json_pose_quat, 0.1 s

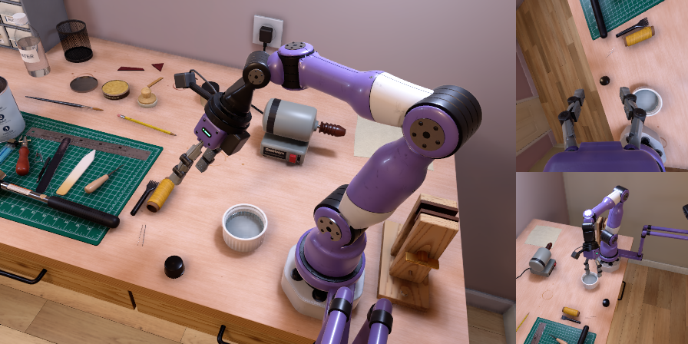R 254 -7 209, 43 22 -88, -26 -90 -35, 56. Camera 52 415 691, 15 -68 -72, -96 -28 7
{"arm": {"position": [0.254, -0.007, 0.209], "rotation": [0.150, -0.954, 0.170, -0.197], "gripper": 0.056}}

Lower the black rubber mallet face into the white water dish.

{"arm": {"position": [0.260, 0.015, 0.174], "rotation": [0.146, -0.961, 0.195, -0.129]}}
